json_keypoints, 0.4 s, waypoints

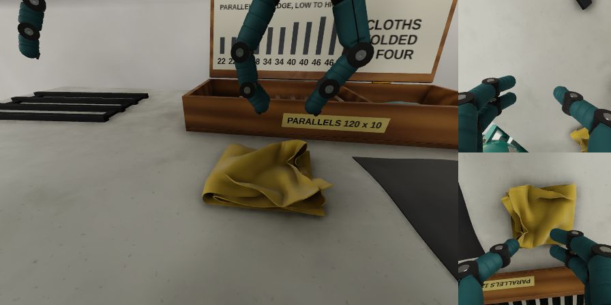R 404 -20 104, 0 2 -100, 8 100 2, 36, tips 0 -27 145, 12 26 147, -12 26 146. L 400 316 154, -1 1 -100, 74 -67 -2, 45, tips 0 32 146, 12 -31 147, -12 -30 147. Base. Head 8 30. Camera 194 13 154, 86 12 -50, 14 -99 0
{"right": {"points": [404.5, -23.0, 224.0, 401.6, -48.3, 103.4, 406.2, 7.9, 104.7], "thumb": [0.0, -27.3, 145.3], "index": [11.5, 26.3, 146.5], "middle": [-11.5, 26.0, 146.5]}, "left": {"points": [400.8, 314.3, 273.5, 423.9, 294.3, 153.0, 375.5, 337.8, 154.1], "thumb": [0.0, 31.8, 145.6], "index": [11.5, -30.7, 146.8], "middle": [-11.5, -30.2, 147.0]}, "base": [0.0, 0.0, 0.000], "head": [0.141, 0.523]}

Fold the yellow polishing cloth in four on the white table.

{"right": {"points": [399.6, 39.7, 203.4, 395.9, 15.2, 82.6, 401.7, 71.2, 84.2], "thumb": [0.0, -27.1, 145.3], "index": [11.5, 26.8, 146.6], "middle": [-11.5, 25.9, 146.5]}, "left": {"points": [401.0, 383.4, 276.2, 426.8, 369.0, 155.6, 371.8, 400.6, 156.8], "thumb": [0.0, 31.9, 145.6], "index": [11.5, -29.7, 146.8], "middle": [-11.5, -29.6, 147.0]}, "base": [0.0, 0.1, 0.000]}
